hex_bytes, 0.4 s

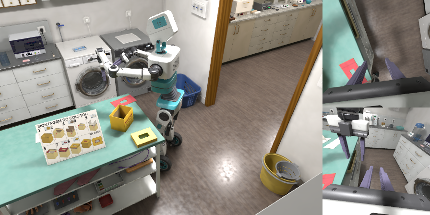R -465 1133 2112, -82 49 -28, -32 0 95, 26. L -525 1170 1969, 0 100 0, -32 0 95, 69. Base. Camera 1348, 0 61 79, 100 -1 0

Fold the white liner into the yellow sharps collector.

800800800800800800CCA8D36D084D8078667E476C800800800
